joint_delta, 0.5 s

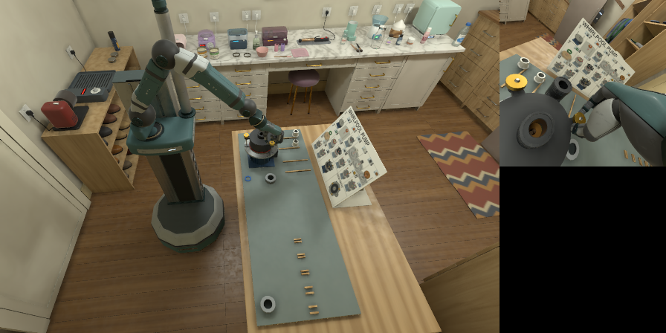R joints -78 27 104 11 0, 173 582 1071, 0 0 -100, 21 98 0, 9, tips 15 30 124, 15 64 126, 6 44 67. Torso joints 720. Base. Camera 985 396 1921, -62 6 -78, 10 99 0

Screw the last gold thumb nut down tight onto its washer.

R500500500501500507t497495500i502505500m500501500 B500500500
